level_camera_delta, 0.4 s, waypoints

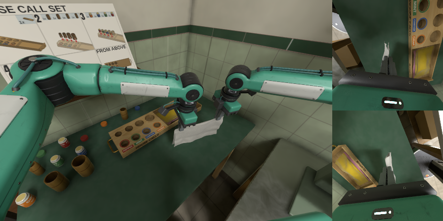R 240 405 432, -4 99 11, 31 12 -94, 2. L 63 406 367, -5 99 10, -31 -11 94, 2. Base. Head -8 40. Camera 1415, 0 65 76, 100 0 0

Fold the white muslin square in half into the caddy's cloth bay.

R502500544506490502498 L508501529505490502498 B500500500
